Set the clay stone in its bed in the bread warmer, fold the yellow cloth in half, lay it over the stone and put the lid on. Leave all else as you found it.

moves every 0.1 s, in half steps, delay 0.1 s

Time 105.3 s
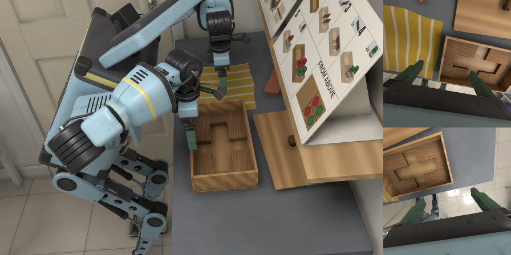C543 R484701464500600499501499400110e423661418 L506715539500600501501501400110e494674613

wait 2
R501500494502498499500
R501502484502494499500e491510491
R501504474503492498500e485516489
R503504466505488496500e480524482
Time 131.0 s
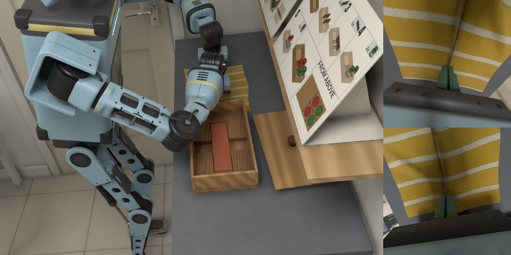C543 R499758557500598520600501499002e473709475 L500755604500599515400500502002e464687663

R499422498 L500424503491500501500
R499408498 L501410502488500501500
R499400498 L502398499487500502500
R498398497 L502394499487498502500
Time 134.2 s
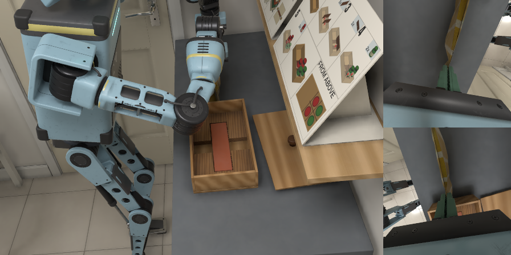C543 R499724556500598520600501498002e481694476 L500721604500600502400500502002e462673670

R522492499 L520488500516500501500
R526480498 L528478502520500500500
R529458499498500501500e515462507 L531456502517502500500e531466468
R528438497e521438502 L529436499512502499500e524442475
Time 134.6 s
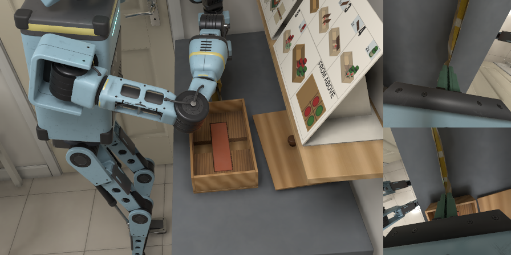C543 R503722556499598520600501498002e482692476 L504719604500599512400500501002e467671665

R519428486e519428489 L522424489502500499500e516426481
R512430469e512430472 L513428473493498500500e511438485
R501446443e503454449 L503444446484500502500e515466479
R492468420e492468424 L491466423481500501500e519490472
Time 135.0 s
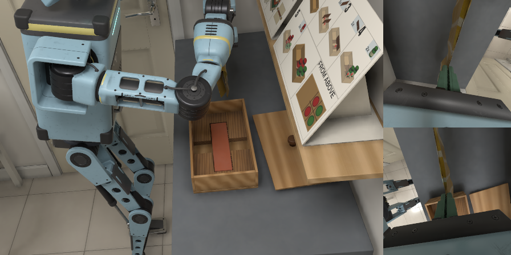C543 R508708553499598520600501498002e486678474 L509704601501599514400500502002e471658660

R483488404498500501500e481476405 L481486405483498500500e526502461
R477494396e469486399 L474494395486498501500e530502449
R473502391498498501500 L467502393491498501500e534502438
R470504391 L464504393e536500427
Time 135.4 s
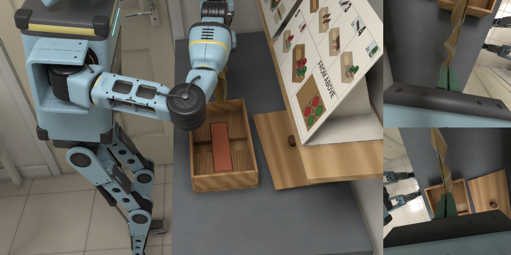C543 R505703535500598520600501498002e482673456 L506699582500600502400500501002e476657652

R469504392498498501500 L464506393e535498418
R470504393498498501500 L464504393500498500500
R472504392498496501500 L464504395500496500500
R470504393 L464504395
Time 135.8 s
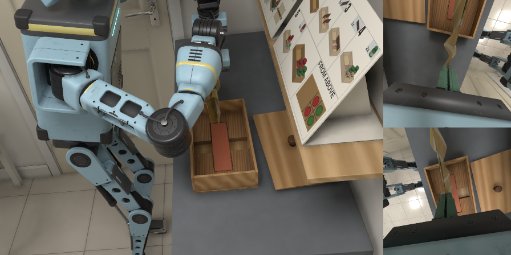C543 R499704515499598520600501500002e470674435 L499700563500600500400500501002e483656635

R470504393500498500500 L464504395498498501500
R471504395498498501500 L464504395500498500500
R473502404498498501500 L467504403499496498500e502492407
R476502416498498501500 L471504415
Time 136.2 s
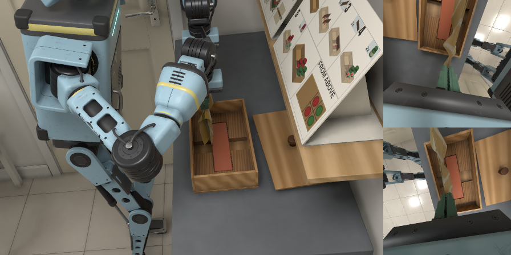C543 R491704490499598520600501502002e453674418 L491701537500600500400500498002e487656614

R483502438 L478502439
R492502461500498500500 L488502462
R497502482 L496502484
hold
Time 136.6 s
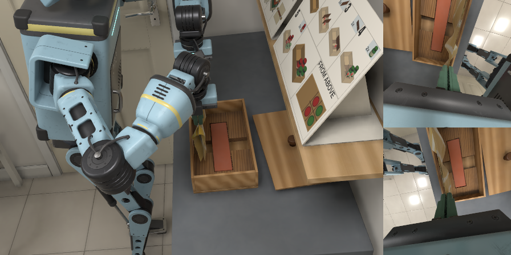C543 R487705476498598520600501503002e440671410 L486701524501600500400501497002e486655601

hold
hold
R497510500498500501490 L496512501501500502490
R494526499 L493528500
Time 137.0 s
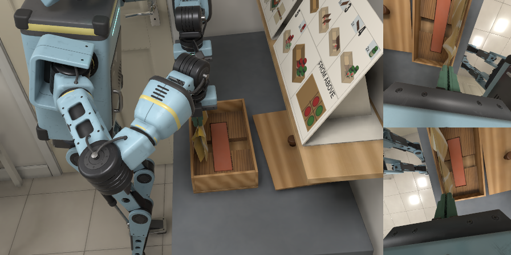C543 R487705475498598520600501503002e439671409 L486701523501600500400501497002e486655600

R490550500 L487550499
R488566501 L483568500
R493576500 L488578501
R504576502502502499500 L501578502e501538504
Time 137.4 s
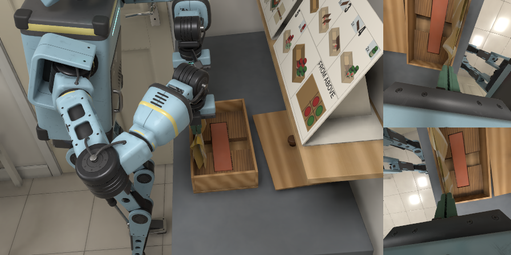C543 R485714475498598519600502504002e436673409 L484710523500600500400500497002e486660600

R527568503e509518506 L524572502
R547562503e529522516 L545564504
R562556504 L560560504
R568556505 L567558504499500498500
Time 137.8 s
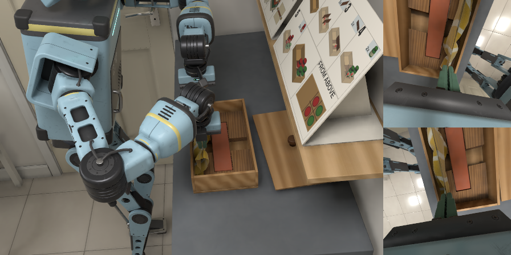C543 R490729475498598520600502503002e438677410 L488725523500600500400500497002e486668600

R567556504 L564558503
R561554503 L560556504
R554550503 L554552503
R550546504 L548550502
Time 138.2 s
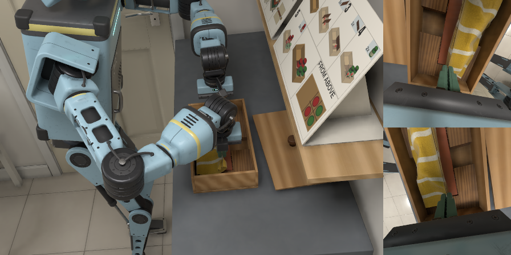C543 R503741476498598520600502503002e446684416 L502737523500600500400500497002e485674599

R542540504 L541544502
R536532501 L534536503
R526524501 L524526502
R516514501500500500512 L516516501500500500512
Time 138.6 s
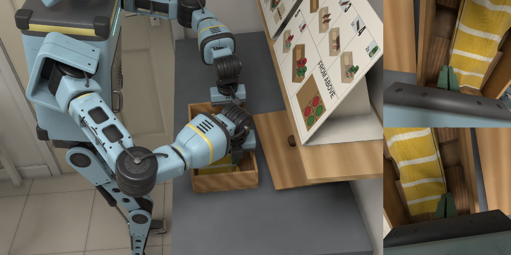C543 R511749476498598520600502503002e452689421 L510745524500600500400500497002e484679595

R510508500 L510508500
R508502501 L507502500
R508500501 L507500500
R506498501 L507500500
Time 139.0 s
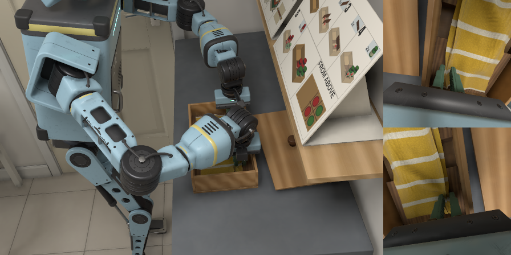C543 R515752476498598520600502503014e453690423 L514748524499600500400499497014e483680594

R506498501 L506500501e499492496
R507500500 L506498501
R504500499
L500502500500500500500
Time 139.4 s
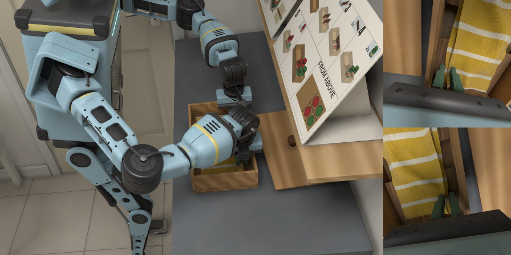C543 R516751476498598520600501503014e454690424 L515748524500600500400500497014e483679593

hold
hold
R500492500500500500503 L500492500500500500503
R500480500500500500509 L500482500500500500509
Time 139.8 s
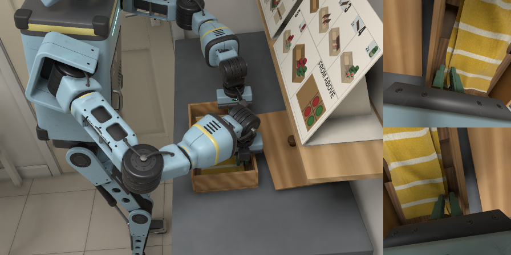C543 R516751476498598520600502503014e454690424 L515748524500600500400500497014e483679593

R498458501 L498462501
R497442502502500499509 L496444505500500500506
R498438504507504500500 L491432519
R502444506511510502507 L482434537497500500500
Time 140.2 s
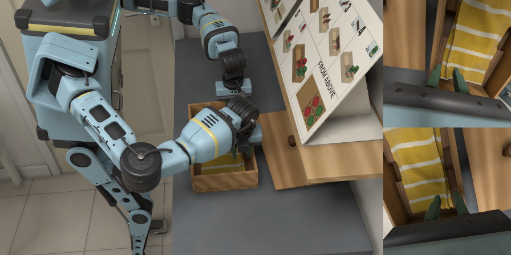C543 R516742476499598521600501502032e454687423 L514738525500600500400500497029e484675595

R508462514517518500500 L477444561493500500500
R515478521523522498506 L472456581493500500500e507476609
R518488522528524497500e486502491 L469466594492500503500e498480617
R521492522529526496506e485504489 L467470598492500503500e488484617
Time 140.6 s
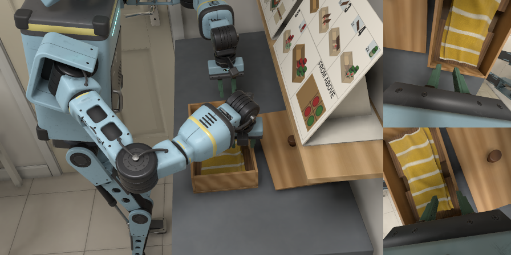C543 R519734480503594534599501489045e453686421 L509727539501600495400501497029e487669612

R521494522528526495500 L469474591494498502500
R521494522528526495505 L474478580494500502500
R532496521527524493500 L480482558496500501500
R542504521524522492504 L487490537
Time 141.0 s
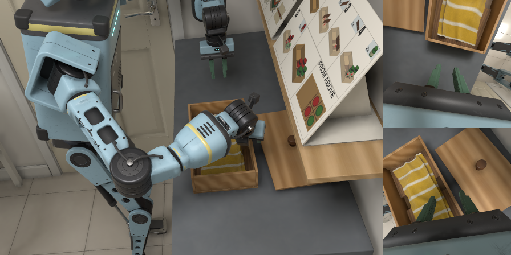C543 R523733484514586549596501472056e449687419 L504722556500600491400500497029e483667635

R559510524520518493500 L494496516
R574516523517516493503
R584520524514514492500
R585524522513514493500
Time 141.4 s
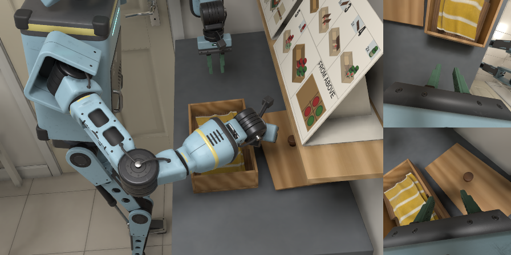C543 R537736489527576560591501458063e452692423 L502721561500599490400500497029e481666641

R582522522510512493500
R571520520510512493503
R552512514506508495500e527506535
R533508508505506496500
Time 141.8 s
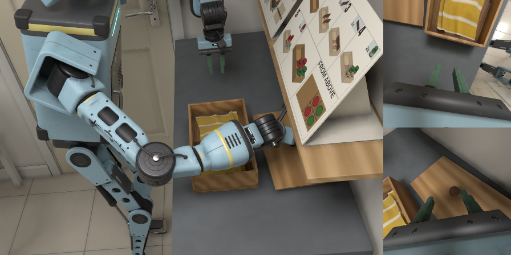C543 R553740493535569563587501450066e461698434 L502721561500600490400500497029e481666641

R517502503
hold
R500500500
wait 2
R502506503
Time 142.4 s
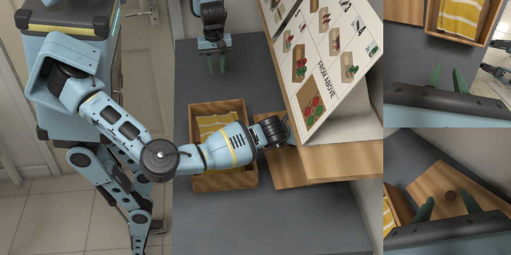C543 R556741493537568563586500449066e463698437 L502721561500600490400500497029e481666641

R505514504
R510526507
R514534509
R515538514
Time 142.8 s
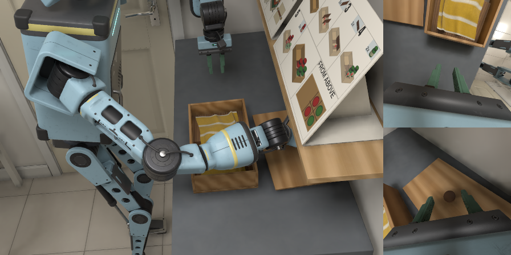C543 R558745495537568563586500449066e464699439 L502721561500600490400500497029e481666641

R515538514
R512532513
R509526513
R507516510
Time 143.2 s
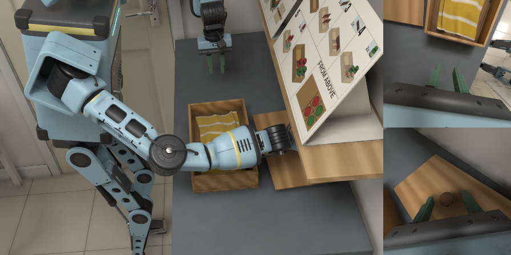C543 R560753497537568563586501449066e466702446 L502721561500600490400500497029e482667641

R505510506
hold
hold
R500500500500500500460
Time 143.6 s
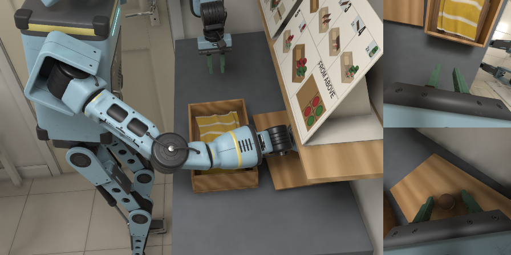C543 R561755499537568563586500449066e467703448 L502721561500600490400500497029e481666641

R500500500500500500460
R500500500500500500460
R500500500500500500460
R500500497500500500490
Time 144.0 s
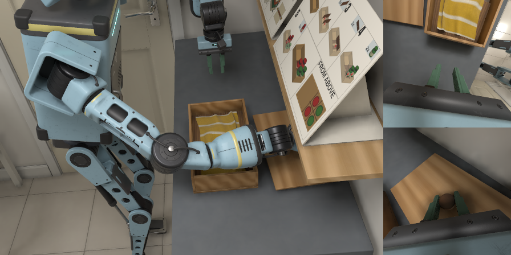C543 R561755499537568563586501449033e467703448 L502721561500600490400500497029e481666641

R500500497500500500490
R500500497500500500490
hold
hold
L500500500
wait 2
R500496497
R500490497
R499474498500500503500
R496456501500500507500
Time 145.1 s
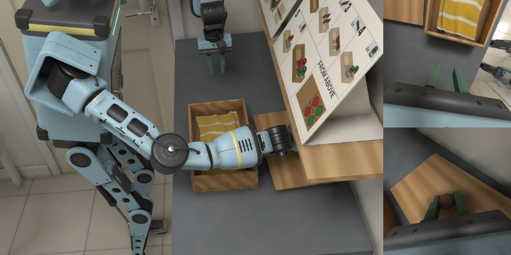C543 R561754498537569563586501449033e467703448 L502721561500600490400500497029e481667641

R488440501501500512500
R480434500501500514500
R464436499499500513500e492468461
R446448500499502508500e477474448
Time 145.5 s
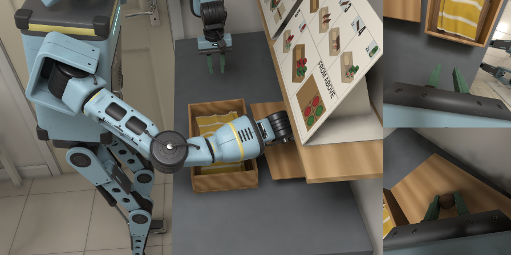C543 R558742498531571563585509448033e468698444 L502720561500600490400500497029e481666641

R424462501e455488434
R408472502500502497500e440494427
R400480501501502492500e429494425
R398482502502502489500e425490431
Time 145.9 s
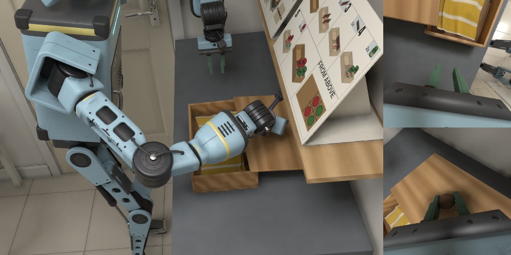C543 R544735499531573561584509446033e459695431 L502721561500599490400500497029e481667641

R398488502502502489500e427486439
R396494503501502492500e429482445
R401498503501502494500e434480454
R406502503501502494500e440480462
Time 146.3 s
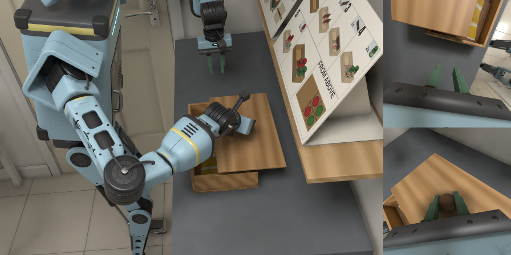C543 R520732500539569561583502444033e444692417 L502720561500599490400500497029e481666641

R422502502e452482471
R440504502500502497500e463486480
R461506501e476492488
R478504501e488494494
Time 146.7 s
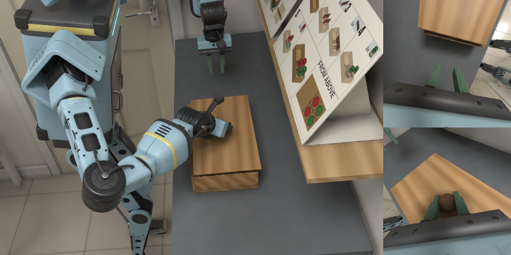C543 R505733501542568560582500443033e433688411 L502721561500600490400500497029e481667641

hold
R497498500
hold
hold
hold
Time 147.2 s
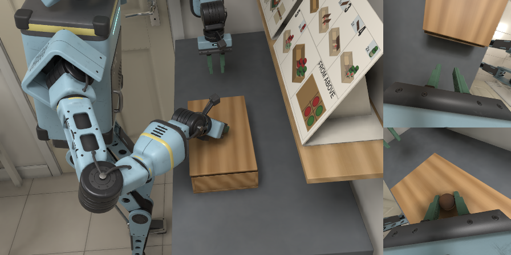C543 R503734501542568560582500443033e431687410 L502721561500600490400500497029e481666641

R501498502
R500500503
R499502506
R497502507500498500500
R498504504
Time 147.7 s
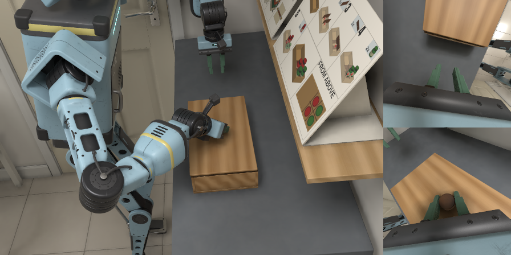C543 R503735501542568560582500443033e431688410 L502721561500600490400500497029e481666641

R500506500
R500508500
R500506500
R499506498
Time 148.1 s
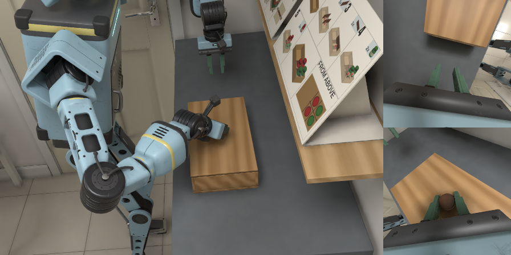C543 R503736502541568560583500444033e432689411 L502721561500600490400500497029e481667641

R499506498
R499508498
hold
hold
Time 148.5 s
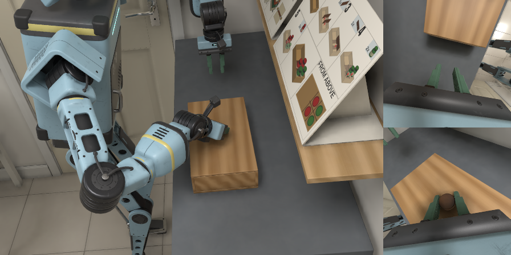C543 R503737502541568561583500444033e432689411 L502721561500600490400500497029e481666641

R500498500500500500500
hold
hold
hold
hold
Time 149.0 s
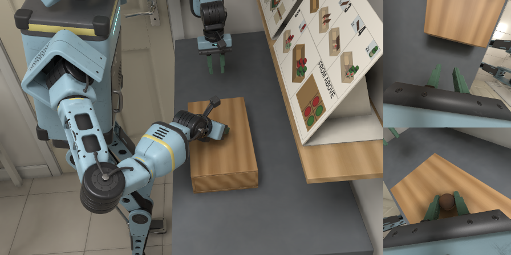C543 R503737502541568561583500444033e432689411 L502721561500600490400500497029e481667641

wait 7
R500500500500500500527
hold
hold
hold
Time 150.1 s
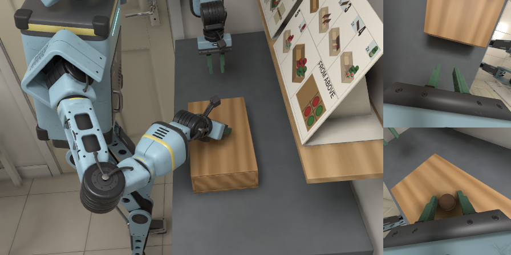C543 R503737502541568561583500444049e432689411 L502720561500600490400500497029e481666641

hold
R499498498
R498490497
R497470490
R499450478
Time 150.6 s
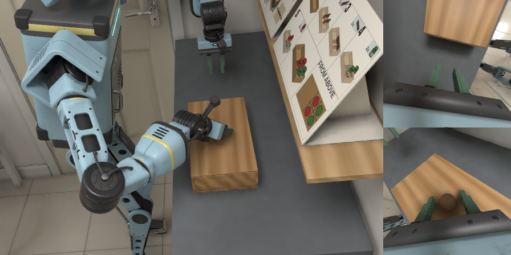C543 R503736502541568561583500444060e431689411 L502721561500600490400500497029e481667641

R501434457498500501500
R501428440
R501430433
R500438436
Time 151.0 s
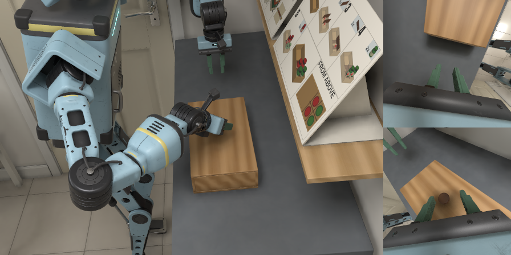C543 R503723493541568560582500443060e427679406 L502721561500599490400500497029e481666641

R501454450
R502470469
R501486484
hold
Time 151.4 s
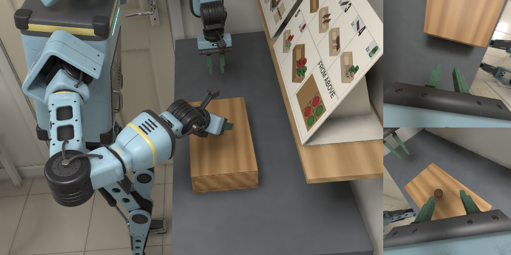C543 R503712483541568560582500443060e420670403 L502721561500600490400500497029e481667641

hold
hold
hold
hold
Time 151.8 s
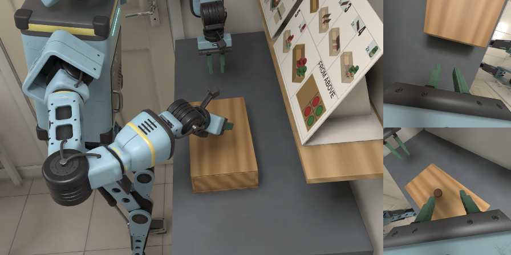C543 R503712482541568560582500443060e419670403 L502721561500600490400500497029e481667641

hold
hold
hold
hold
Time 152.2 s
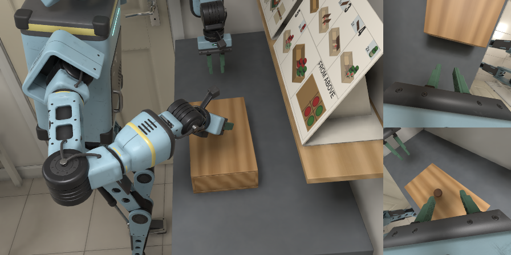C543 R503712482541568560582500443060e419670403 L502721561500600490400500497029e481667641

done
